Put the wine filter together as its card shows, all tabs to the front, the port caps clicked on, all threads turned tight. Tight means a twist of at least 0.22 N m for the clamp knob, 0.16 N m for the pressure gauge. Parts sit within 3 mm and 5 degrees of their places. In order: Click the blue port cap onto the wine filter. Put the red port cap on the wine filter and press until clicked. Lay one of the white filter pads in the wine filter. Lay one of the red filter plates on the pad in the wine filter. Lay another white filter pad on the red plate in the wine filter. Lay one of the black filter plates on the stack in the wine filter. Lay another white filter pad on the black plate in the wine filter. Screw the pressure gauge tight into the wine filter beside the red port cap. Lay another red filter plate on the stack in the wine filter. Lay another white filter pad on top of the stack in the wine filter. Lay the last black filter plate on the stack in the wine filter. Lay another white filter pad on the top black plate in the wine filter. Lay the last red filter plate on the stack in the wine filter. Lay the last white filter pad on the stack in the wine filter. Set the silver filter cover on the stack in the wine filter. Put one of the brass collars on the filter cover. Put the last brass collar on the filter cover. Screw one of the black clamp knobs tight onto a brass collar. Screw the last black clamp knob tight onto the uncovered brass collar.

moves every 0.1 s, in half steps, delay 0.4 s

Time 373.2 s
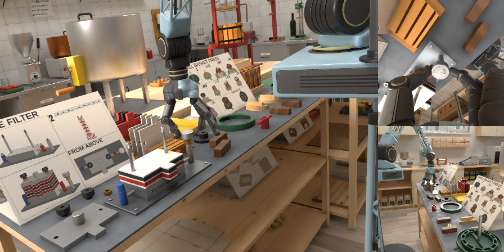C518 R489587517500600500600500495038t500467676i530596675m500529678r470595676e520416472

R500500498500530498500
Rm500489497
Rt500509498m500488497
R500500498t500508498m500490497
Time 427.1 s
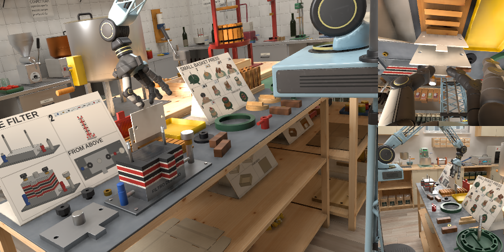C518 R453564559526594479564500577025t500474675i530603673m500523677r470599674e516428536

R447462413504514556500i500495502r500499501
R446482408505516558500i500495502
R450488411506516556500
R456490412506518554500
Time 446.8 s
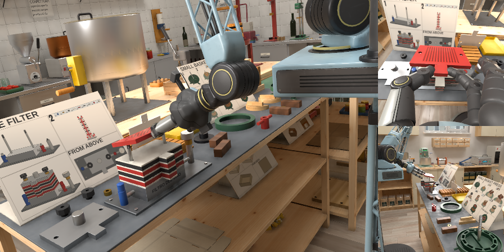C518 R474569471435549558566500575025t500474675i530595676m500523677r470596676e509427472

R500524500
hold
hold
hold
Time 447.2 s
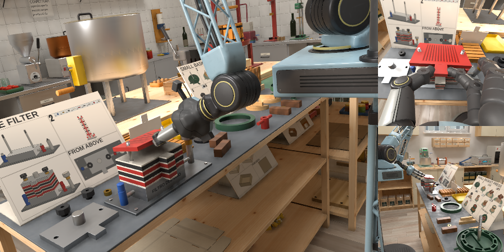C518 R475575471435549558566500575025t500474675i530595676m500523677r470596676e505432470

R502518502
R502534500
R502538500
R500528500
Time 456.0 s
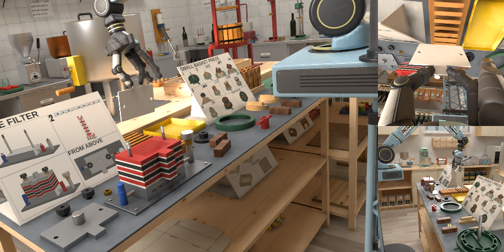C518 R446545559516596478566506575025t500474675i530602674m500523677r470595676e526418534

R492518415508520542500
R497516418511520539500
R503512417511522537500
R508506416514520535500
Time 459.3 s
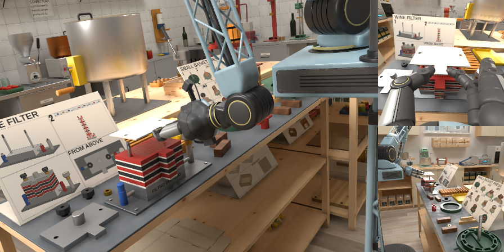C518 R475569470428529563565500576025t500474675i530602674m500523677r470595676e506438452

R500528500
R500522500
R500512502
hold
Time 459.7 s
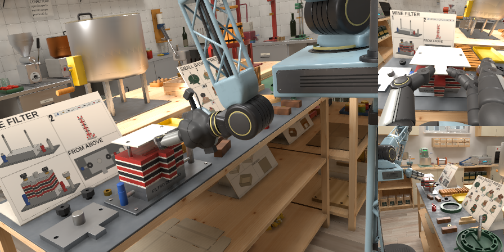C518 R475574470428529564566499575025t500474675i530602674m500523677r470595676e503444450

hold
R502500500
hold
hold
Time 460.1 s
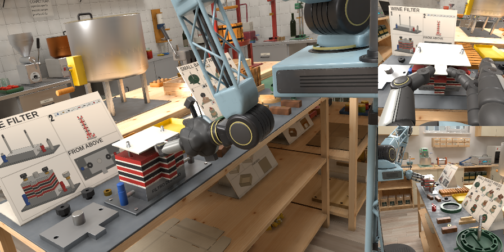C518 R475579470428528563566499575025t500474675i530602674m500523677r470595676e501449449

hold
hold
hold
R500508500
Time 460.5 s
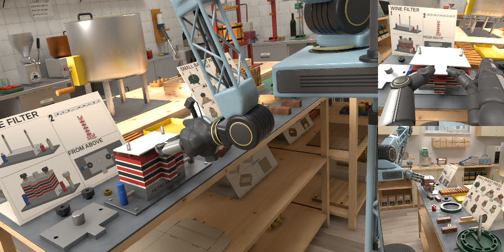C518 R475580470428529563566499575025t500474675i530602674m500523677r470595676e501449449

R500516500
R500518500
R500514500
hold
hold
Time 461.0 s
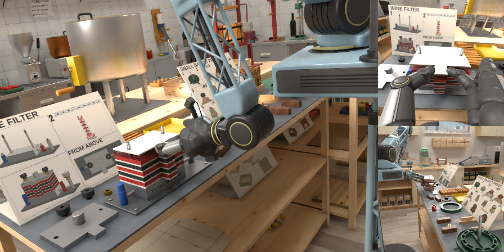C518 R475580470428529563566500575025t500474675i530602674m500523677r470595676e500449449

hold
Rt500510497i500503498m500483494
R502500500t500499500i500501500m500499500
R502500498m500501500
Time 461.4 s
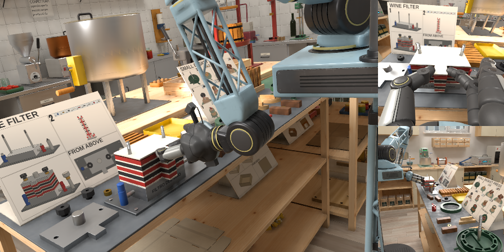C518 R475583470428529564566500575025t500474675i530602674m500523677r470595676e499453448

hold
R502500498t500500499
R505496497t500499500m500501500r500502499
R507480493500500498500t500495500i500505497m500506500r500507497
R511462486503496494500t500489501i500513491m500511500r500518490
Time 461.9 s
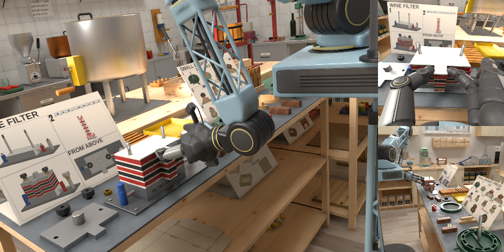C518 R476583470428529563566500575028t500473675i530601675m500524678r470595676e499453448

R509462463508480479500t500487501i500515489m500513500r500520488
R503474440517460465500i500510493r500517488
R496488424523446452500i500511491r500513490
R491498417528436446500t500498500i500508493r500509493
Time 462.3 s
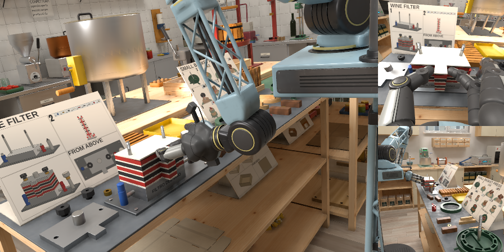C518 R476582469428529563566499575032t500471675i530603673m500527678r470597675e500451447

R487502416532430447500t500499500i500506495
R485502420536428450500r500503498
R482504425537426454500
R479504429537424456500i500504497
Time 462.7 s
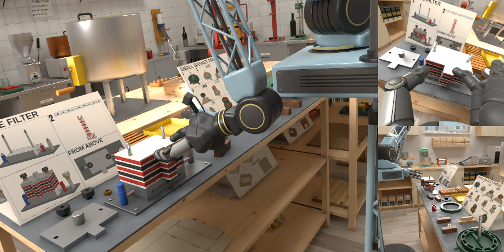C518 R477576458423540549544478587056t500459676i530619662m500539678r470618662e507438449

R476504434536420460500
R471502439535420464500
R467504449536418470500i500501499
R463504456537414475500
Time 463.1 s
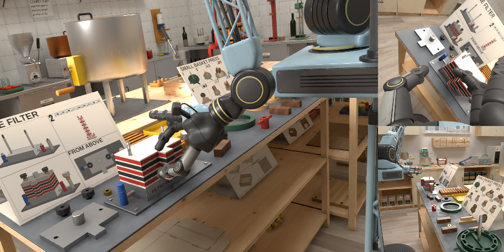C518 R474578441422558523487449585058t500459676i530623659m500539678r470625657e516426454

R458504466537410476500r500501499
R452504475536410480500
R448506484536410484500
R445506492533408488500
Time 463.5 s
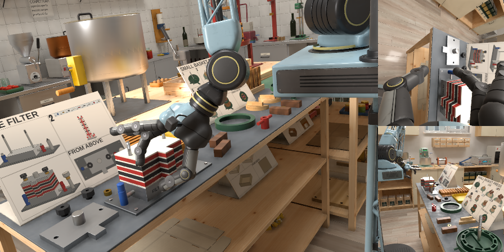C518 R468579428433574500434440546058t500458676i530625657m500539678r470624658e523417460

R441506501532408490500r500502498
R437506512530408491500
R434506516530408493500
R430506523527406495500
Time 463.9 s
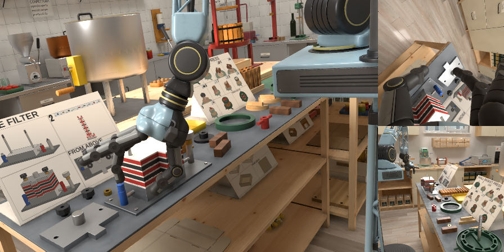C518 R459580422449585484417447480058t500458676i530625657m500539678r470623658e525414461

R429506529525406495500
R426506535525406495500
R425506539525406497500
R425506539523406494500e441564552
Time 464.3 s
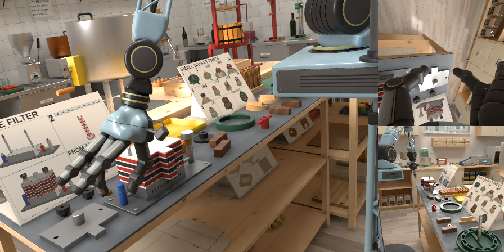C518 R448582422468592478448463423058t500458676i530625657m500539678r470623659e519418467

R425506541522408494500
R425506543522410492500
R435516541520422494500
R449530531515440495500
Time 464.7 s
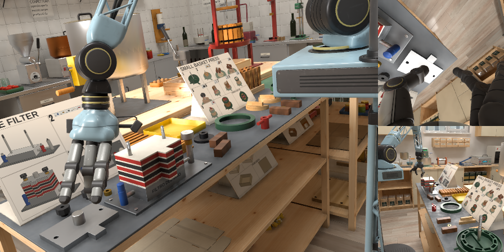C518 R433583429487597481510482402058t500458676i530625657m500539678r470623659e507428481

R470540519511462496500
R486538508506482499500
R498526500
hold
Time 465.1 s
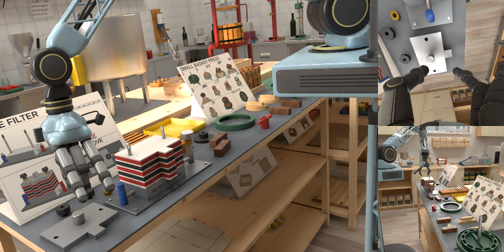C518 R419585438501600493566494425058t500458676i530625657m500539678r470623659e496443488

hold
hold
R502500500
hold
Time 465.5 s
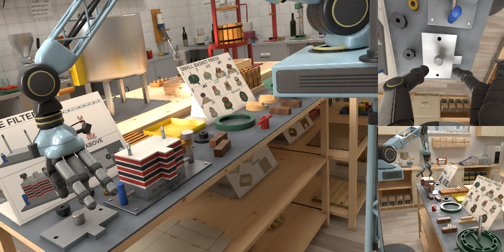C518 R415592441504600498578496438058t500458676i530625657m500539678r470623659e491451488

hold
R500502500t500501500r500502498
R500518502t500504500m500496500
R497538506t500508500m500493500
R495556507t500510500m500490500
R495562505t500512500m500489500
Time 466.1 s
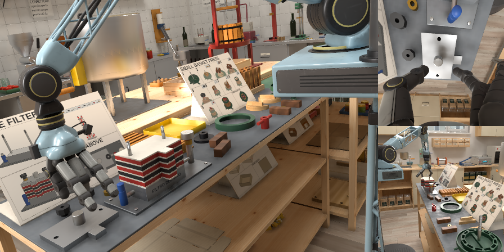C518 R415593441503600498578496437058t500458676i530625657m500539678r470623659e491451487

R499552504t500512500m500488500
R500536502500502502500t500513500m500488500
R500516500t500503499i500499501m500496499r500502498
Rt500508497i500495504m500488495r500499500
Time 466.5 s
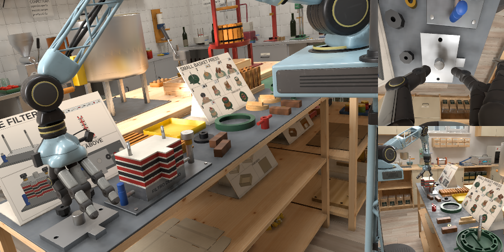C518 R415598441503600498578496437049t500463676i530625657m500535678r470622659e489456487

Rt500515493i500493506m500476489r500497503
Rt500521491i500493506m500470486r500494505
Ri500492506r500494505
Rt500521492i500492506m500470487r500493505
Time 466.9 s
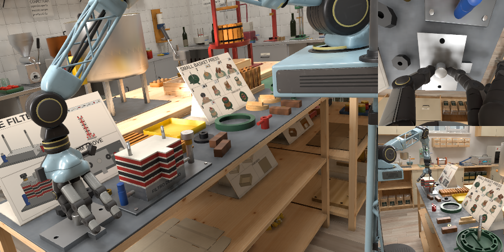C518 R414608442503600498577497437026t500474677i530625657m500524679r470622660e486461486

Ri500492506r500494505
Ri500492505r500495503
Ri500492505r500496503
Ri500492505r500498501
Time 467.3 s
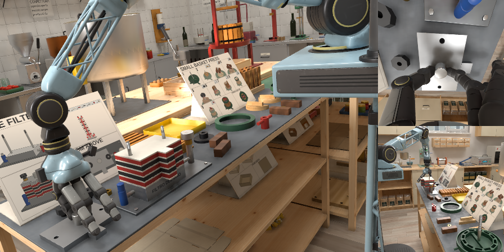C518 R414608442503600498577497437023t500475675i530617663m500522677r470616665e486461486

Ri500492505
hold
hold
hold
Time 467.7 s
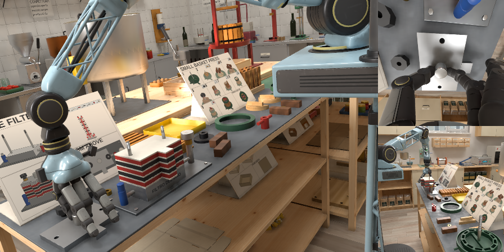C518 R414608442503600498577497437023t500476675i530608670m500522677r470608670e486461486

hold
R500496502
hold
hold
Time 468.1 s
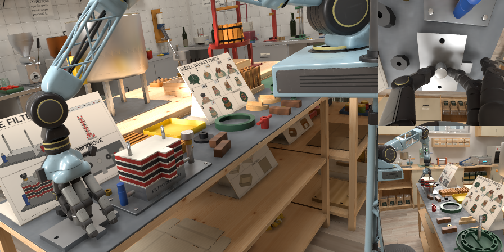C518 R414608442503600498577497437023t500476675i530599675m500522677r470603673e486461486

R502476502
R502452502
R504420503
R507394505
R510374510
R515364515
R521362518
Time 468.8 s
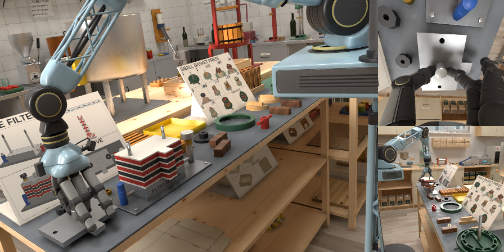C518 R414602442502600498577497437023t500476675i530599675m500522677r470603673e488458487

R528366524e557416523
R551394544e563416530
R575426567500502498500e569416542
R596460585e572424550
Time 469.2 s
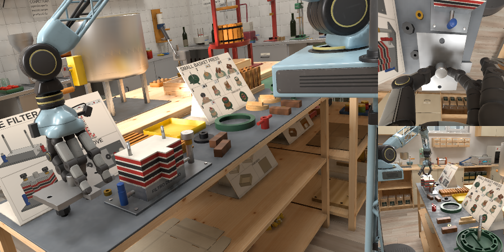C518 R416582444502600498577497437023t500476675i530599675m500522677r470603673e495443491

R601478590498502498500e570432548
R601490588
R594490583500502498500
R582486573
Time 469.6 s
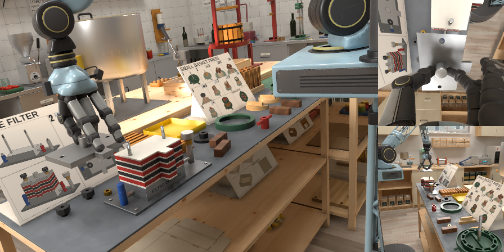C518 R428560455502600498577497436023t500476675i530599675m500522677r470603673e509425497

R566486557
R542498536
R521510518
R505510507
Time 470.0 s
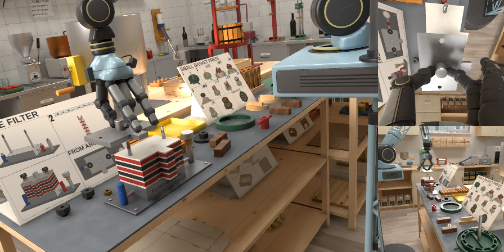C518 R448558472502600498576497435023t500476675i530599675m500522677r470603673e523412507

R502502502
hold
hold
hold
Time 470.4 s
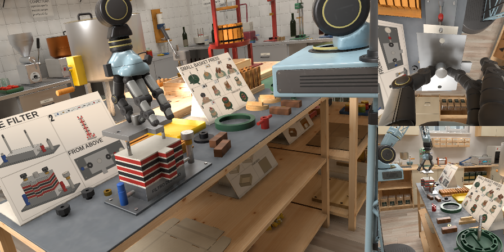C518 R456559478502600498576497435023t500476675i530599675m500522677r470603673e530407510

hold
hold
R510504514498502498500
R516514525
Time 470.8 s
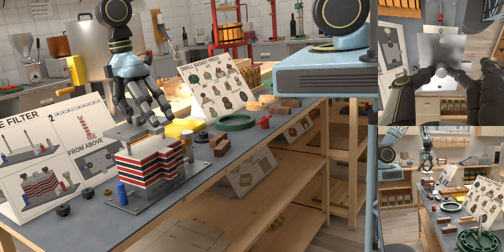C518 R456559479503600498576496435023t500476675i530599675m500522677r470603673e530408510

R517518530498502498500
R513514519498500498500
R506506509
hold
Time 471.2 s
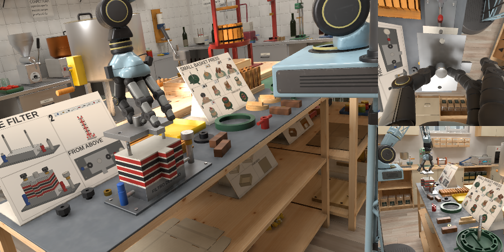C518 R457560480504600497575495435023t500476675i530599675m500522677r470603673e530408511

Rm500468485
hold
R500496498
R500500500
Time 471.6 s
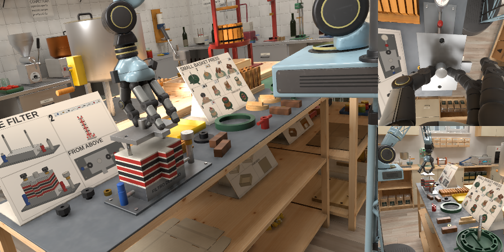C518 R459564484505600496575494435023t500476675i530599675m500522677r470603673e529409514

R498504500
R498508500
R500508500
R500506500
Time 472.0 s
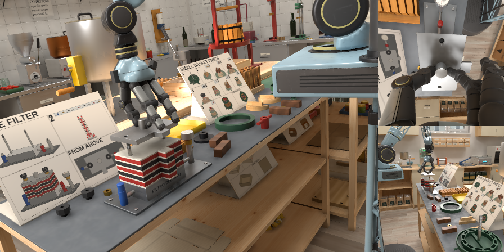C518 R459564483505600497575494435023t500476675i530599675m500522677r470603673e529409514

R500506500
R500506500
R500508500
R502508500
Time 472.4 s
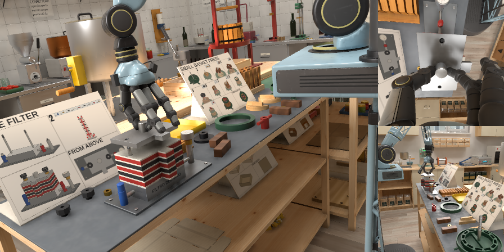C518 R459566484505600497575494435023t500476675i530599675m500522677r470603673e527410514

R502508500
R502506500
R502496500
R500496500
